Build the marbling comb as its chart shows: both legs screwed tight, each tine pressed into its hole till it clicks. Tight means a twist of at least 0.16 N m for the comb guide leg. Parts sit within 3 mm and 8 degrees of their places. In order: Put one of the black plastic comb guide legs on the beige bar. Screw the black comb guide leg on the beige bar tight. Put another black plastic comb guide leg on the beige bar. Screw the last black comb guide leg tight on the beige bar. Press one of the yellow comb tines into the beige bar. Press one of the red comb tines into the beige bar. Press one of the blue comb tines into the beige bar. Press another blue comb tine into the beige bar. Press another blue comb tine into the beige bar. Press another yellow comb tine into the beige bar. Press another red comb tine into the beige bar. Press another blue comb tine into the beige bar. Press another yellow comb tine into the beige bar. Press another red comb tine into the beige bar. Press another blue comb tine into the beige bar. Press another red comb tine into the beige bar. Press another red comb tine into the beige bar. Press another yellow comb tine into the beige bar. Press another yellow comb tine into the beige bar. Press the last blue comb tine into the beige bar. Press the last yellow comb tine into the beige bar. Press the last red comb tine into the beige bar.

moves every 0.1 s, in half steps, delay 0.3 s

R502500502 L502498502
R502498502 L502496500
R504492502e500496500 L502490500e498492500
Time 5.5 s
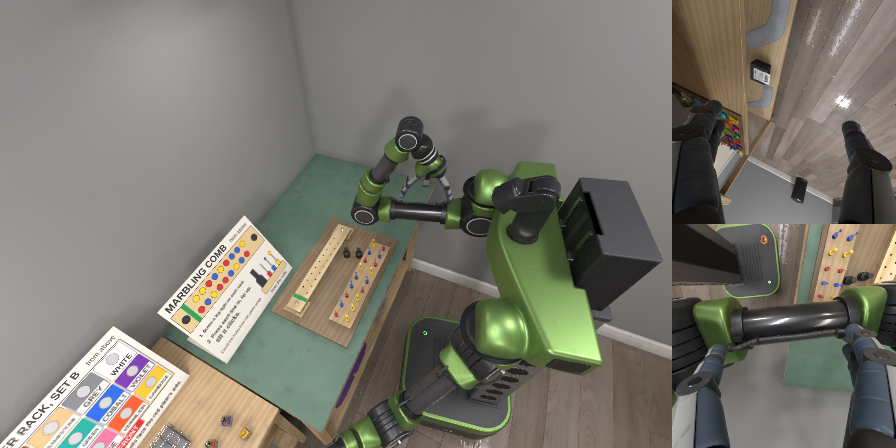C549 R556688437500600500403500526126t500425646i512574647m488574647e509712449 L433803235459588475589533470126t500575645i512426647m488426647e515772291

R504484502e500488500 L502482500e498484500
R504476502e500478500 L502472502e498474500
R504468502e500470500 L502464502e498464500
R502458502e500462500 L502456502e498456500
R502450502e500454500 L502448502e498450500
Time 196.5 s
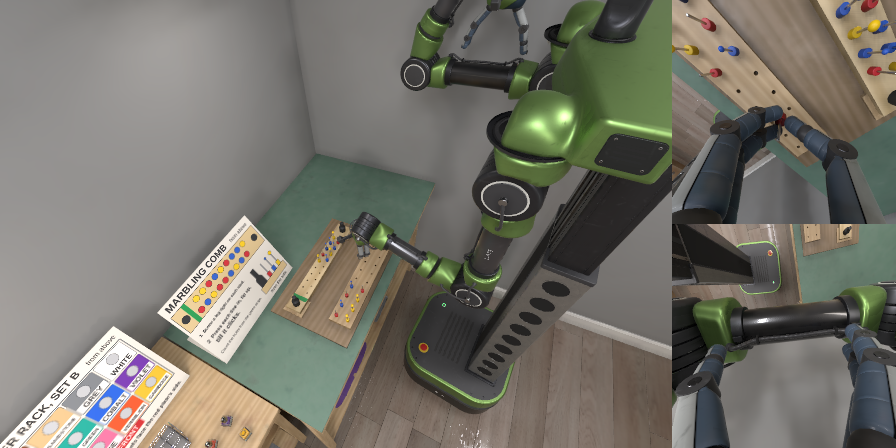C549 R598594480500600500416500555126t500425646i512574647m488574647e557618506 L496746425500600500476500597001t500509645i512490647m488492647e574703364

L369514498500524500500
L384532499500520500500
L420554498
L456564500500506502500
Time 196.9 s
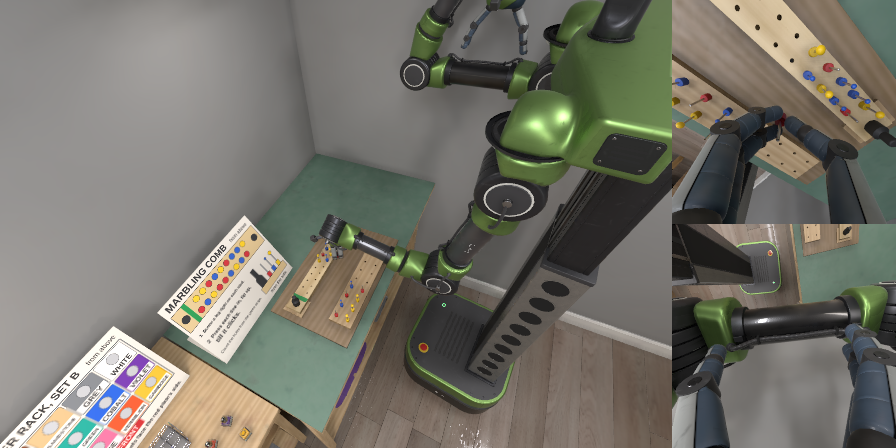C549 R598594480500600500416500555126t500425646i512574647m488574647e557618506 L473747425500600500490500599001t500509645i512490647m488492647e554700372

L486562499
L500548498
L502530498
hold
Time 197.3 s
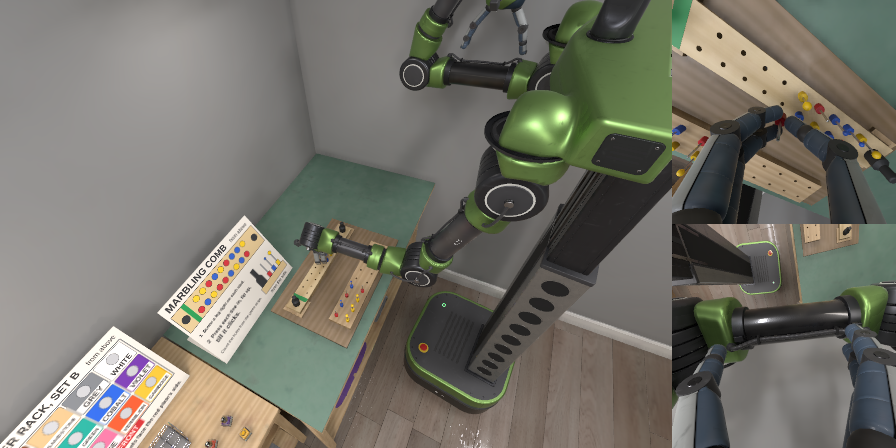C549 R597594480500600500416500555126t500425646i512574647m488574647e557618506 L463756425501600499495501600001t500509645i512490647m488492647e544697375

L502504500
hold
hold
hold
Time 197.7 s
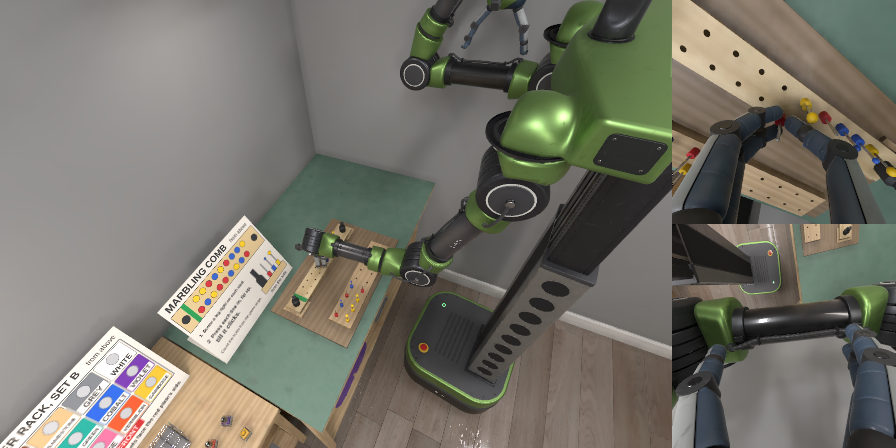C549 R598594480500600500416500555126t500425646i512574647m488574647e557618506 L463760425500600500495500600001t500509645i512490647m488492647e544697375

hold
L504500500
L504502500
L502504500
L502504500
L502504500
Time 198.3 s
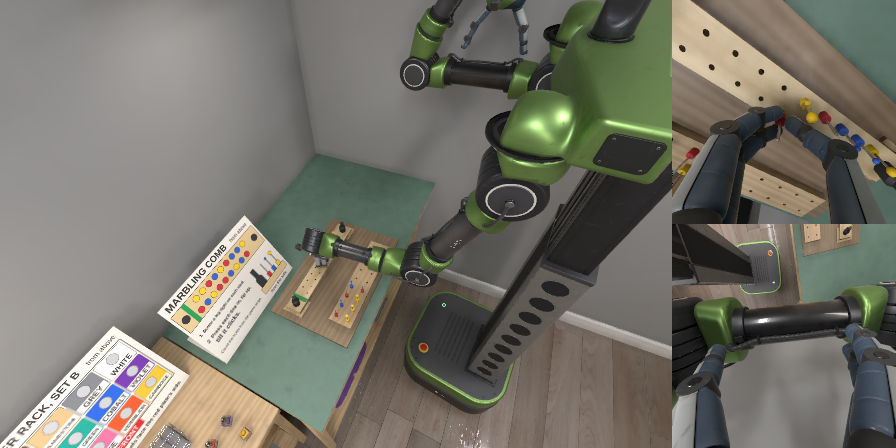C549 R598594480500600500416500555126t500425646i512574647m488574647e557618506 L463760425500600500495500600001t500509645i512490647m488492647e544697375

L502504500
L502504500
L502506500
L502508500
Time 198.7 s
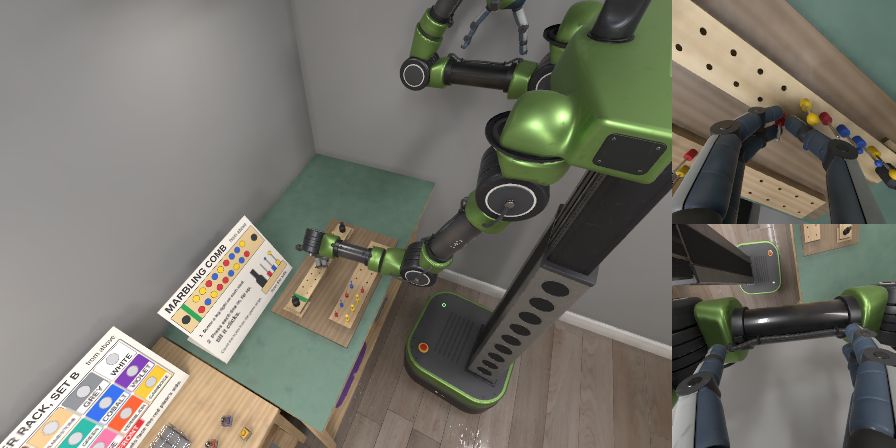C549 R598594480500600500416500555126t500425646i512574647m488574647e557618506 L463761425500600500495500600001t500509645i512490647m488492647e544697375

L502512500
L502514498
L502512498
L502510498
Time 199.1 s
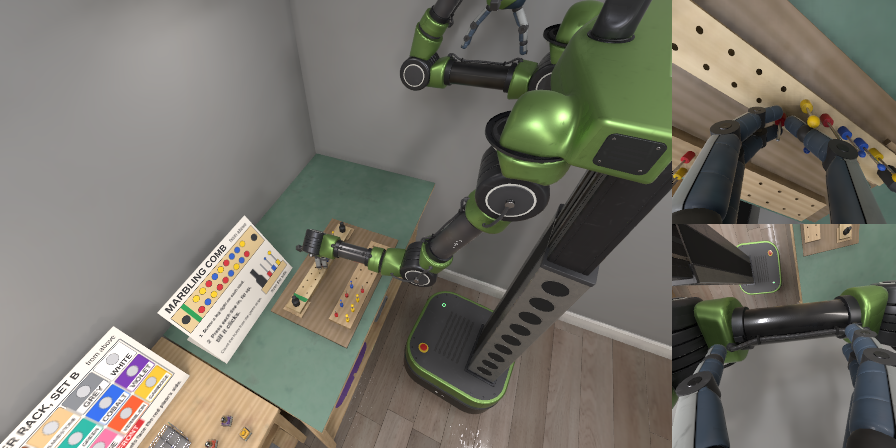C549 R598594480500600500416500555126t500425646i512574647m488574647e557618506 L463763425500600500495500600001t500509645i512490647m488492647e544697375

L502508498
hold
L502498498
hold
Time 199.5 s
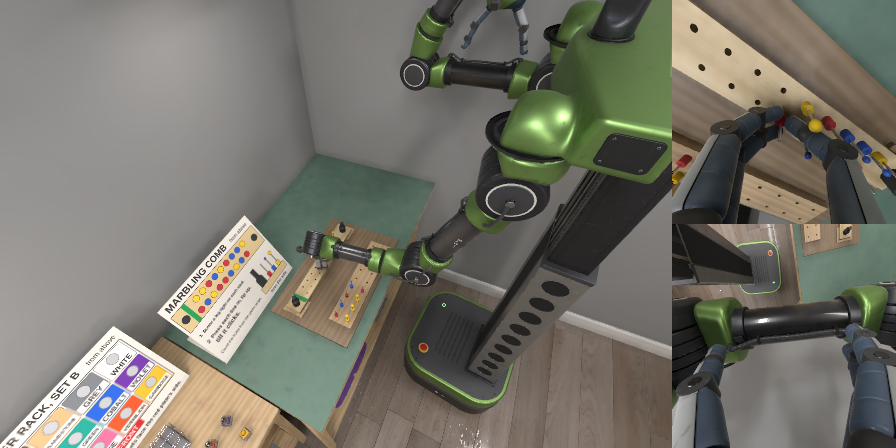C549 R598594480500600500416500555126t500425646i512574647m488574647e557618506 L463764425500600500495500600001t500509645i512491646m488492646e544697375

hold
hold
hold
hold
L502498498t500497499i500502499m500501499
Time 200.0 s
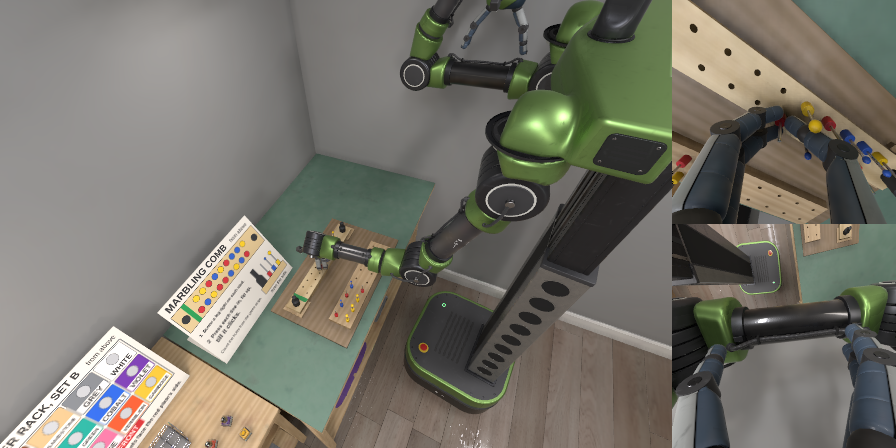C549 R597594480500600500416500555126t500425646i512574647m488574647e557618506 L463764425500600500495500600001t500509645i512491646m488492646e544697375

L502492500t500499500i500501500m500501500
L502474498t500501500i500499500m500499500
L502450498t500502500i500497500m500497500
L506422496t500503500i500496500m500496500
L517408487500496500500t500504500i500497500m500495500
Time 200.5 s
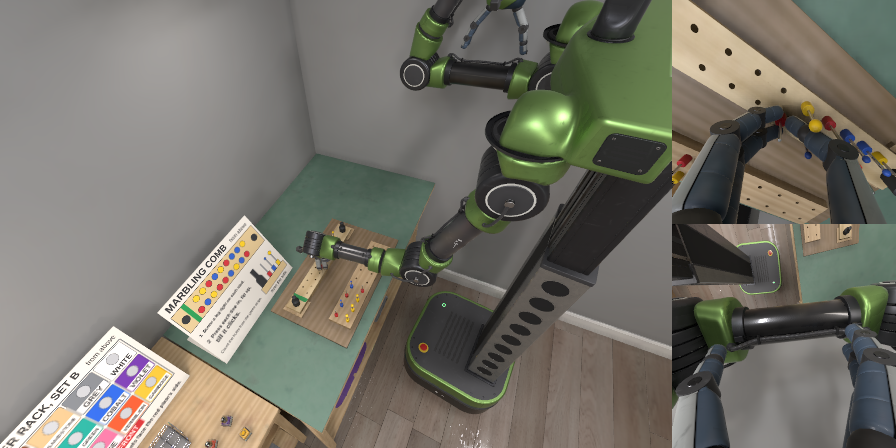C549 R597594480500600500416500555126t500425646i512574647m488574647e557618506 L463763425500600500495500600002t500510646i512490647m488492647e544697375

L545420464500488500500m500496500
L573444438500478500500t500502500i500499500
L598472418500468500500
L607488409500464498500
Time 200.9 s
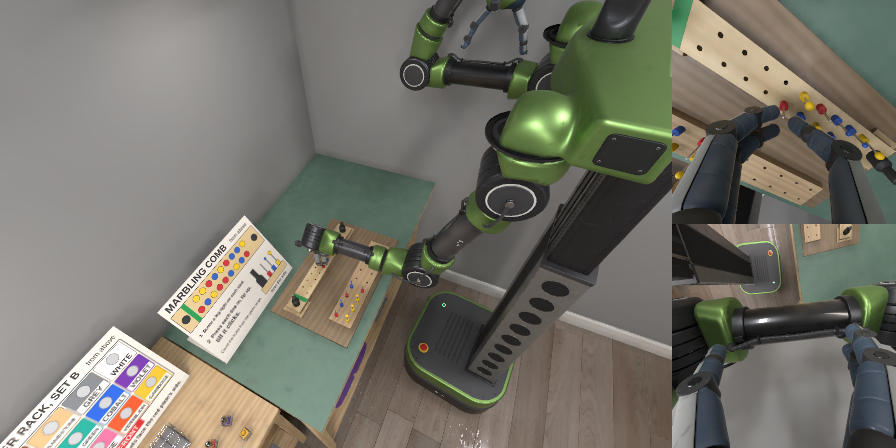C549 R598594480500600500416500555126t500425646i512574647m488574647e557618506 L465751423499600500493500600010t500514645i512487646m488487646e547698374

L605500413500464498500
L594508422500470498500
L572522442500476500500
L549530460500484500500
